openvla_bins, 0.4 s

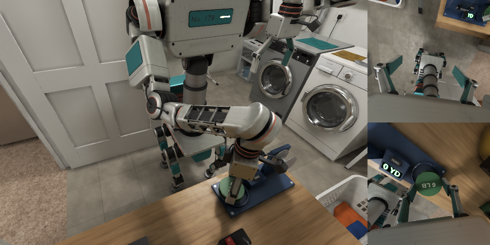R 152 201 580, -3 75 66, -29 63 -72, 78. L 320 -202 688, -3 75 66, -91 26 -33, 144. Camera 600, 3 -75 -66

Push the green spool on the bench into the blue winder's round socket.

135 129 132 128 125 126 123 128 128 128 128 128 128 255
